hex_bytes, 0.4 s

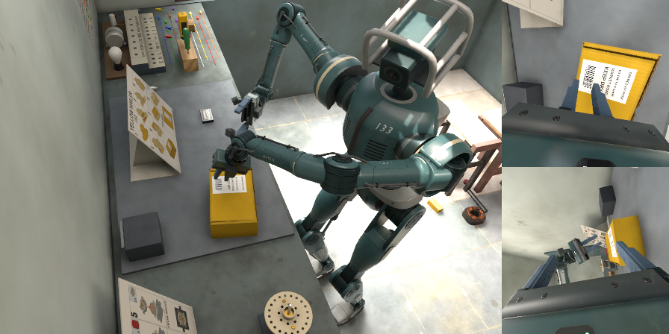R -29 969 1084, -46 -4 -89, -6 100 -1, 110. L -77 1000 862, -35 92 18, 94 35 7, 25. Base. Camera 1148, 1 74 67, 100 -2 0

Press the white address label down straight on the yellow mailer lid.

80080080080080080000C4249715407F58027FA4A5800800800
